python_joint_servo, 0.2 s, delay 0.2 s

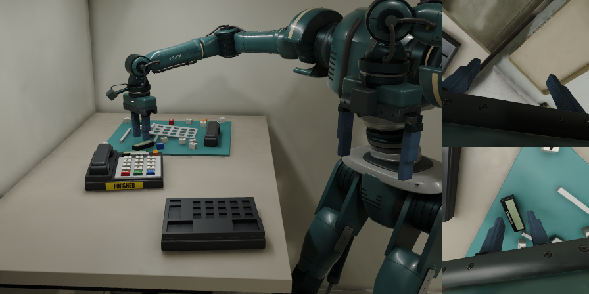R joints 64 80 -73 79 -93 80 -12, 411 -558 50, -1 0 -100, 19 -98 0, 38. L joints 123 66 -109 112 106 -96 45, 397 309 238, 0 0 -100, 0 100 0, 110. Torso joints 414. Base. Camera 980 802 497, -50 -80 -32, -85 53 1
right.servo_j([1.110, 1.396, -1.280, 1.380, -1.615, 1.405, -0.213])
right.gripper.move(0.038)
left.servo_j([2.147, 1.158, -1.904, 1.963, 1.853, -1.670, 0.781])
left.gripper.move(0.110)
torso.move(0.414)
base.move(0.000, 0.000, 0.000)

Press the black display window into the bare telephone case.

right.servo_j([1.091, 1.399, -1.284, 1.393, -1.616, 1.386, -0.342])
